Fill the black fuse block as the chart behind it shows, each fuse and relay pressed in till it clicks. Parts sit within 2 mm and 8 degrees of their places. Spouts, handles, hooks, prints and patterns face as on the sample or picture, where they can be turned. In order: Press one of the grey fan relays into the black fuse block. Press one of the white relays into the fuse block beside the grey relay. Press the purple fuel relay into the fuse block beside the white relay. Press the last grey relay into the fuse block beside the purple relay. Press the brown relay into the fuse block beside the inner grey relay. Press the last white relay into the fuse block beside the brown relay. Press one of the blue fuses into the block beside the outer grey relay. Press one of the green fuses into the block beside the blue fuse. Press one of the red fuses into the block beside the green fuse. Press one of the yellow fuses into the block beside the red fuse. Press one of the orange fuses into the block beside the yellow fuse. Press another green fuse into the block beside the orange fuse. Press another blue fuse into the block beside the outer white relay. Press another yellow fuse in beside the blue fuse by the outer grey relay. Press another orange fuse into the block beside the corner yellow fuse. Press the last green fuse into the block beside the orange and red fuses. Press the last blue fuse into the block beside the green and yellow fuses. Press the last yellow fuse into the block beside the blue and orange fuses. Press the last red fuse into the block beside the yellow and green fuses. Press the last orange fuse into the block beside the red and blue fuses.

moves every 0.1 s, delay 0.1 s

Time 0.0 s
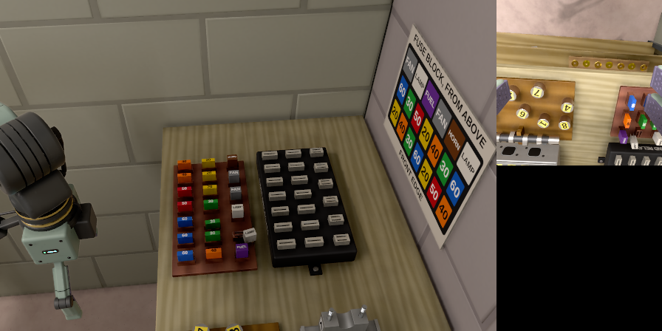C547 R441651333500600500484500599120e374621386

hold
B503502499
B511508498
B523516495
B534524493
B542529491
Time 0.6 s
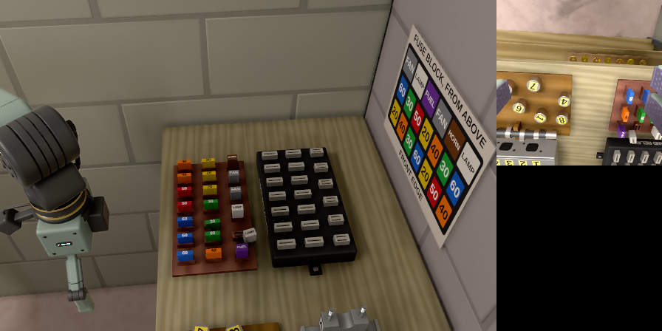C547 R448651339500600500485500599120e382620392

B548533490
B552536489
B554537489
B550534489
B546531490
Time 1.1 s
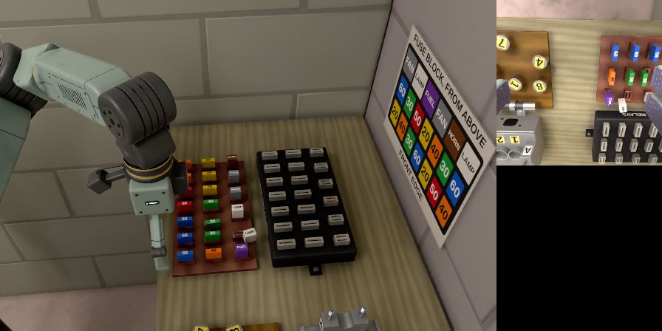C547 R474651356500600500489500599120e409621411

B538527492
B530521494
B519513496
hold
hold
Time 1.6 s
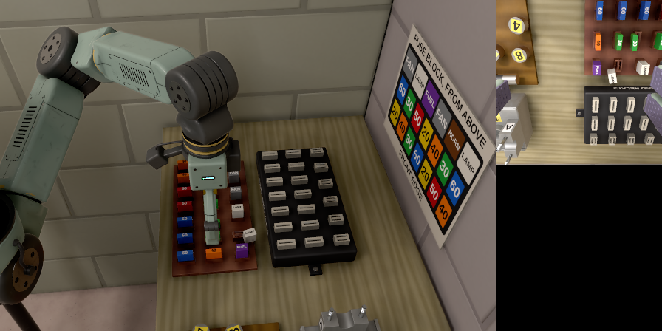C547 R487652364500600500491500600120e424621421

hold
hold
hold
hold
hold
R501502505500491500460
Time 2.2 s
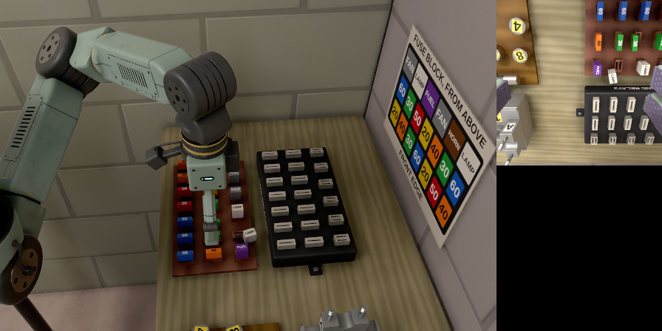C547 R486651363500600500491500600120e423621420

R502504511500480500460
R503506518500468500460e491504505
R504509523500460500460e490507506
R505511527500454500460e489510507
R505512530500450500460e486506506
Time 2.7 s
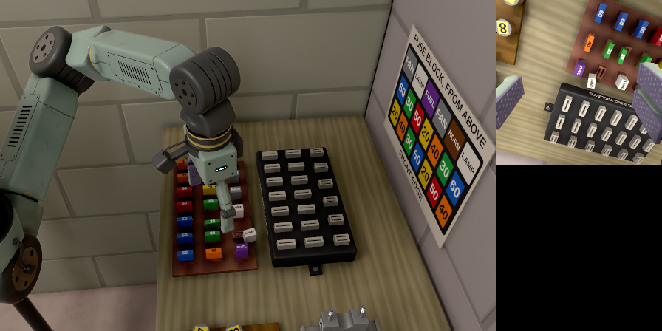C547 R488655372500600500443500582093e418622423

R505513531500448500460e487507506
R505514531501449500460e486503504
R505515531501448500461e488507505
R505515531500447500500e489506504
R505516530500448500500e489504503
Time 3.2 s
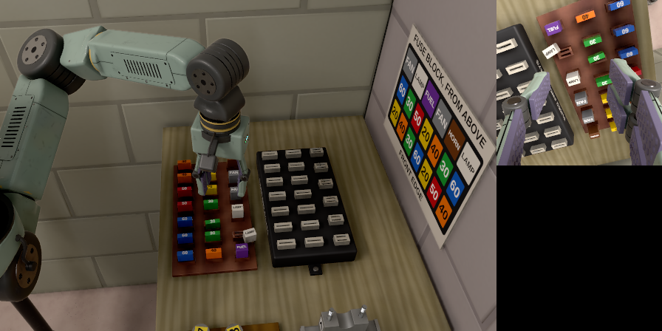C547 R491662388500600500400500503047e412626425

R505517529501448500500e491508505
R504518527501448500500e492506504
R504520527500448500500
R504522526501448499500
R504523523501450499500e495507503
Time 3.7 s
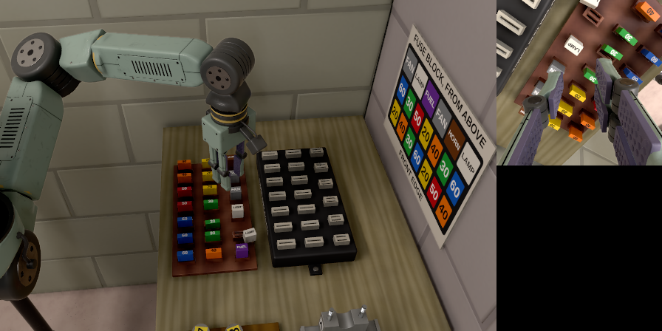C547 R493672403499600499440499420031e407626426

R503524518500455500500e498513505
R502523513500462500500e498508503
R501519508501471500500
R500514504501481500500
R501509501500491499500
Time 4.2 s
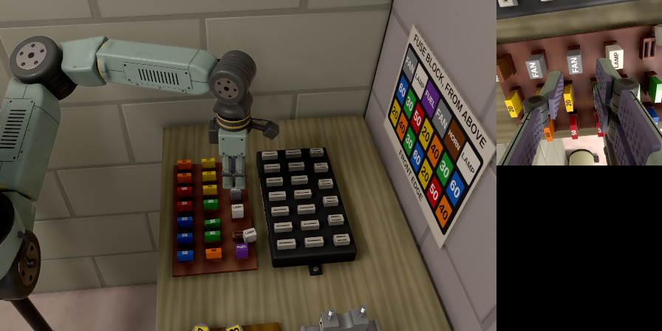C547 R494683410500600500505500400031e406630428

R500505500500497499500
hold
R500500500
hold
hold
R501503502
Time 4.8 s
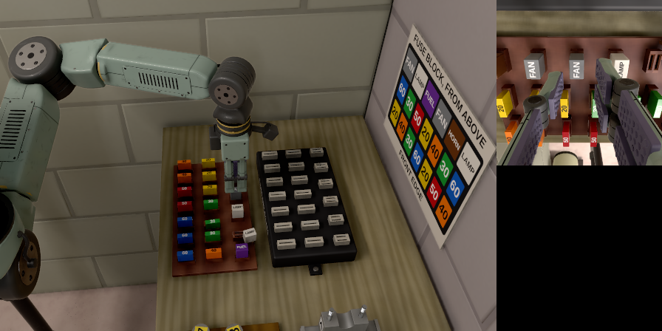C547 R495685410500600500510500401031e406630428

R502508503
R502514503500500501500
R500518501
R500519500
R500518500500500500477
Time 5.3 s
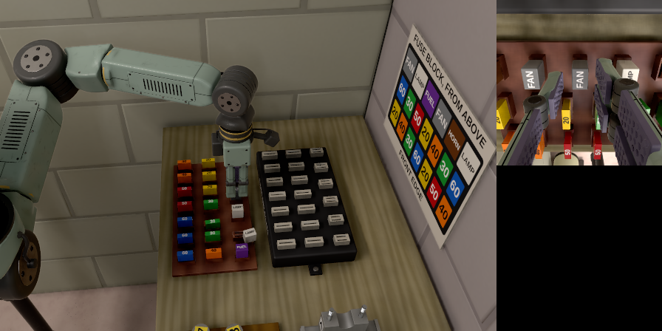C547 R495692411499600500510500401031e407633429

R500512500
R500507499
hold
hold
hold
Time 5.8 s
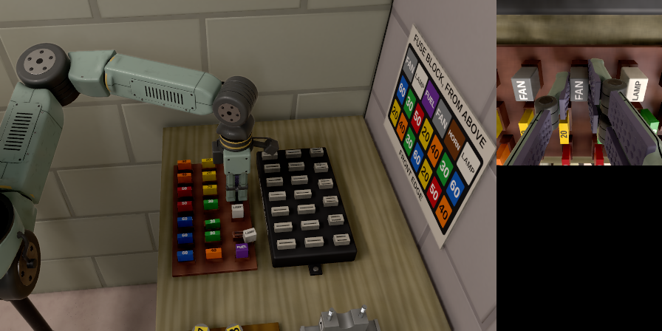C547 R495696411499600500510500401016e407635429

hold
hold
R500499500
R500491500
R501482501
R509475506
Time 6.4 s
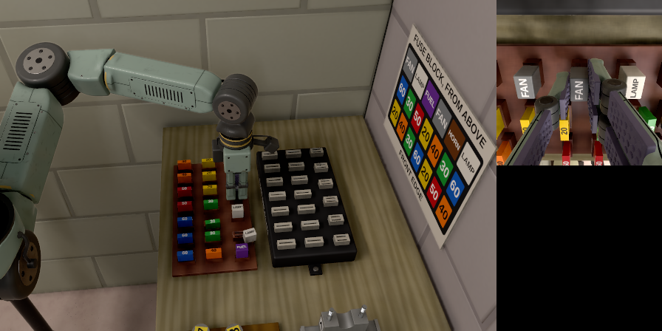C547 R495692411499600500510500401016e407633429

R520474513
R533478521
R542485526
R546490530
R547493530
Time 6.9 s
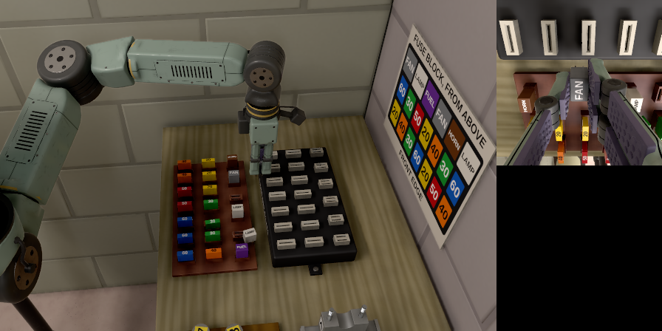C547 R515682424498600499510499401016e424631425

R547496530
R546499530501500499500
R543501528
R537502524
R529503519
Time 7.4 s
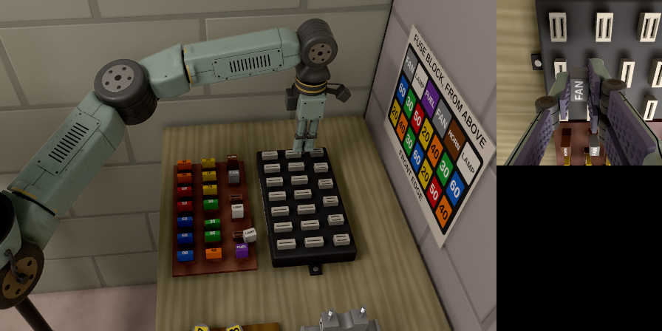C547 R535681437499600498510499401016e450636415

R522503514
R513503509
R507502505
hold
R501501501
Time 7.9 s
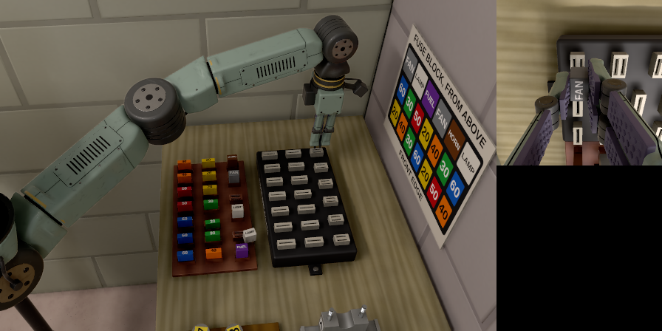C547 R542682441500600500510500401016e460639408

hold
hold
R500507500
R500514501
R500517501
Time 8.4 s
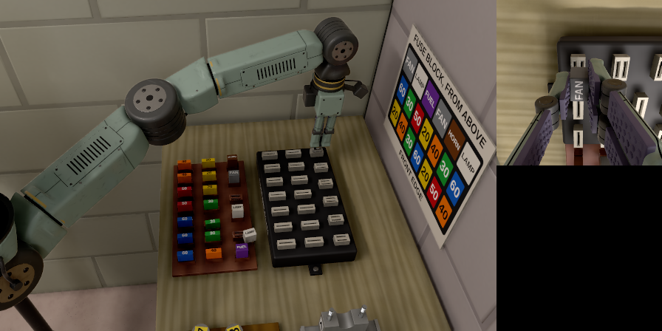C547 R542685441499600500510500401016e459640409

R500515501
R501517500
R501521501
R501520501
R501518501
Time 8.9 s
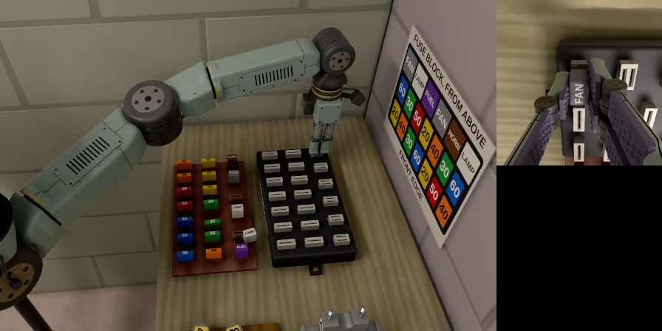C547 R542690441500600500510500401017e458642411

R501516501
R501515501
R501515501
hold
hold
R500508501
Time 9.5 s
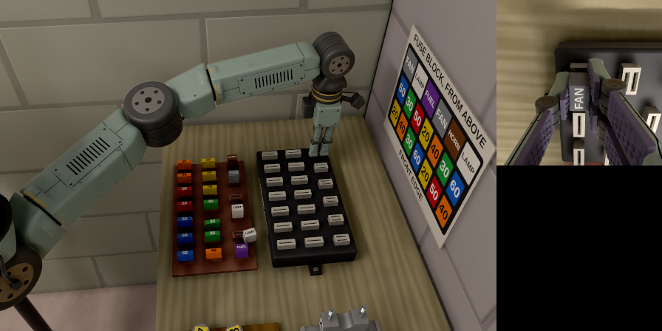C547 R542690441500600500510500401015e458643411

R500503500499500500510
R500502500500500500506
hold
hold
R499497500
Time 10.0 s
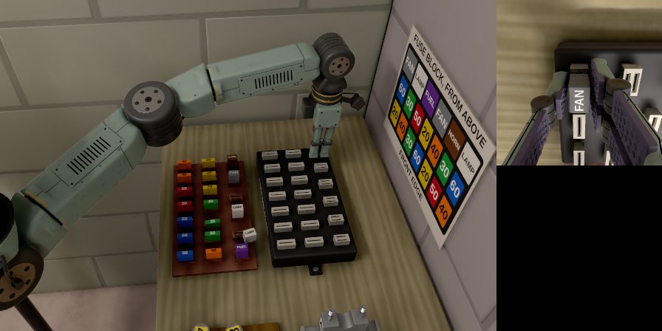C547 R542691441500600500510500401021e458643411

R500488500
R500479500
R500477499
R500480500
R501488500
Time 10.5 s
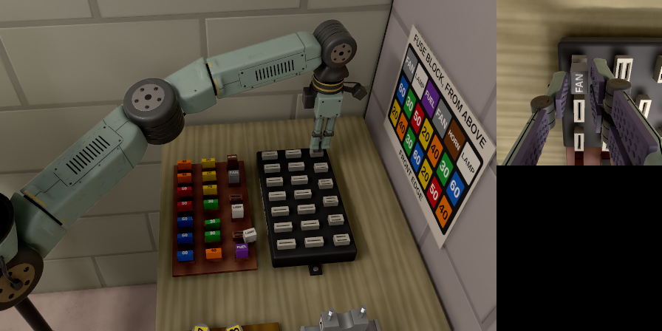C547 R542682441500600500510500401021e460639409

R500496500
hold
R500500500500500500485
hold
hold
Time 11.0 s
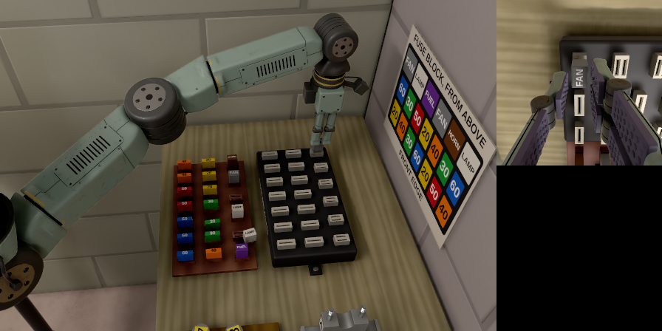C547 R542681441500600500510500401018e460638408

hold
hold
R500501500
hold
R500504500
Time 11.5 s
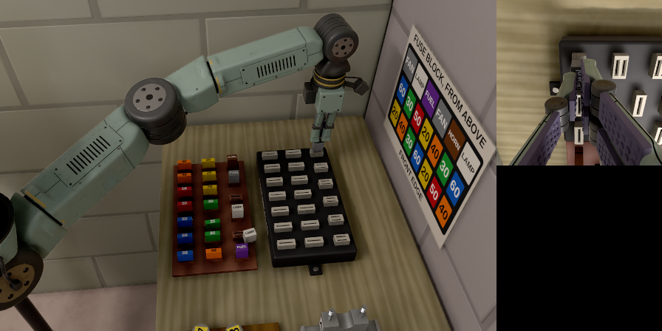C547 R542681441500600500510500401003e460638408

R500507500
R500511501
R500513501
R501518501
R502522501
